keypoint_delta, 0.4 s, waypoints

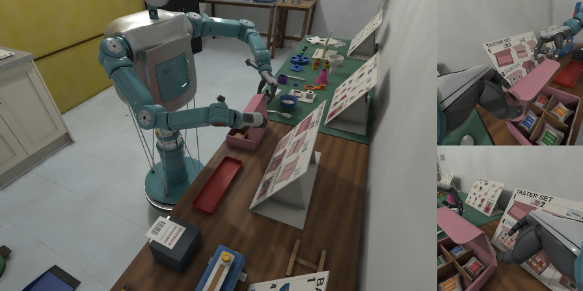R 134 603 824, 23 80 55, 97 -20 -12, 29, tips 14 16 124, 15 77 125, 6 43 74. L 197 611 1040, -31 83 -47, -63 19 75, 29, tips 14 -16 124, 15 -77 125, 6 -43 74. Base. Camera 772, -2 65 76, 100 2 0

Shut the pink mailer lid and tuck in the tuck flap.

R492503507504498499495500500t503501501i500500500m499500500 L499500497504499499498501505t502499500i500500501m500500500 B500500500
